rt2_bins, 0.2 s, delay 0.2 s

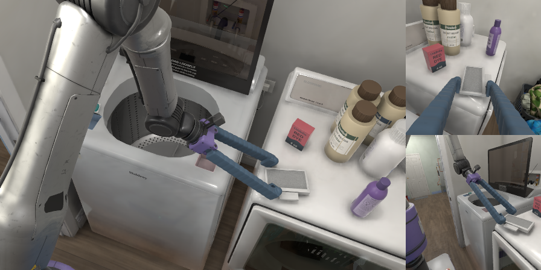R 538 -496 34, 14 -78 -61, -98 -17 0, 81. Camera -91 -329 985, 61 5 -79, 20 -98 9

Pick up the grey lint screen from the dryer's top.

0 128 128 135 128 128 128 159
